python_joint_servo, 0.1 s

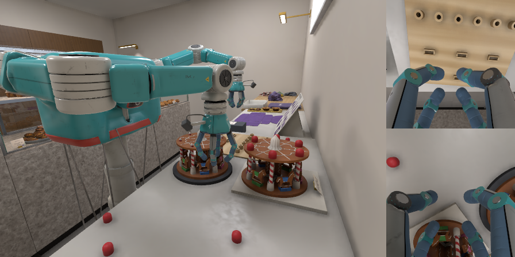R joints 81 29 -71 80 85 -90 -36, 493 -73 1001, -1 -1 -100, -21 98 -1, 47, tips 0 -30 123, 30 0 123, 0 30 123, -30 0 123. L joints 99 95 -108 104 -74 73 -22, 403 480 1058, -1 -1 -100, 72 -70 0, 26, tips 0 19 123, 20 0 123, 0 -20 123, -19 0 123. Torso joints 516. Base. Camera 671 -536 1224, -45 85 -27, 89 45 -5
right.servo_j([1.415, 0.500, -1.234, 1.394, 1.479, -1.573, -0.629])
right.gripper.move(0.047)
right.move_thumb(0.000, -0.030, 0.123)
right.move_index(0.030, 0.000, 0.123)
right.move_middle(0.000, 0.030, 0.123)
right.move_ring(-0.030, 0.000, 0.123)
left.servo_j([1.721, 1.659, -1.879, 1.812, -1.291, 1.283, -0.386])
left.gripper.move(0.026)
left.move_thumb(0.000, 0.019, 0.123)
left.move_index(0.020, 0.000, 0.123)
left.move_middle(0.000, -0.020, 0.123)
left.move_ring(-0.019, 0.000, 0.123)
torso.move(0.516)
base.move(0.000, 0.000, 0.000)

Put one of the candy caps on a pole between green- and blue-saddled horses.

right.servo_j([1.380, 0.545, -1.247, 1.308, 1.461, -1.539, -0.757])
right.move_index(0.031, 0.000, 0.123)
left.servo_j([1.719, 1.658, -1.880, 1.811, -1.291, 1.279, -0.387])
left.move_ring(-0.020, 0.000, 0.122)
torso.move(0.517)
